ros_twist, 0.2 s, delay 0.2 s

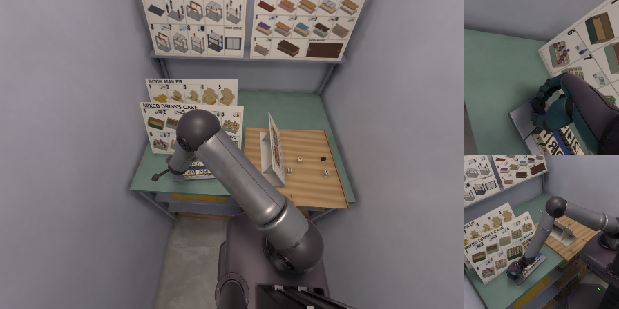R 411 477 41, 2 1 -100, 78 62 3, 33, tips 15 23 124, 24 70 125, 6 71 126, -10 40 66, -22 40 59. Base. Head 3 57. Camera 10 161 841, 54 2 -84, 5 -100 0

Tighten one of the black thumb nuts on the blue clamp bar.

twist: {linear: {x: -0.004, y: 0.001, z: 0.000}, angular: {x: 0.00, y: -0.01, z: 0.02}}
gripper: {position: 0.022}
thumb: {thumb_x: 0.000, thumb_y: -0.006, thumb_z: 0.000}
index: {index_x: 0.001, index_y: 0.015, index_z: 0.001}
middle: {middle_x: 0.000, middle_y: 0.000, middle_z: 0.000}
ring: {ring_x: 0.000, ring_y: 0.000, ring_z: 0.000}
little: {little_x: 0.000, little_y: 0.000, little_z: 0.000}
cmd_vel: {linear: {x: 0.000, y: 0.000}, angular: {z: 0.00}}
head: {pan: 0.00, tilt: 0.00}
